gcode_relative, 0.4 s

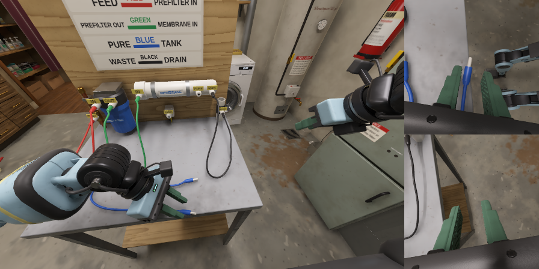R 469 -336 203, 57 0 -82, 0 -100 -1, 28. L 350 32 53, -16 -59 -79, -96 27 0, 28. Base. Head -7 43. Camera 213 -11 442, 73 -9 -68, -12 -99 0

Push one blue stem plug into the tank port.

T2 G91 G1 X0.5 Y-1.4 Z-4.0 A0.0 B0.0 C0.0 S21.7
M100 (base) -0.3 -0.8 0.0
